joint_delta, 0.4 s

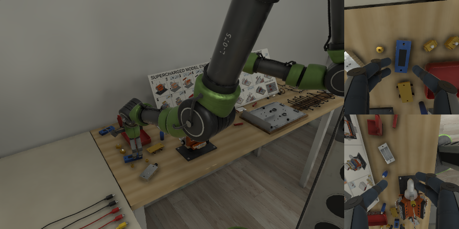R joints -4 -25 122 -17 -61 -153, 367 -230 951, 0 0 -100, -94 34 0, 55, tips 0 -37 146, 12 35 146, -12 35 147. L joints -10 10 66 20 -40 148, 564 114 820, 0 0 -100, 87 -50 0, 42, tips 0 30 145, 12 -29 146, -12 -29 147. Torso joints 782. Base. Camera -36 601 1421, 55 -68 -50, -79 -61 -3

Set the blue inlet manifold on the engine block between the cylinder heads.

R500500500500500500501t500500500i500500500m500500500 L501513443527545468501t500500500i500501500m500500500 B500500500
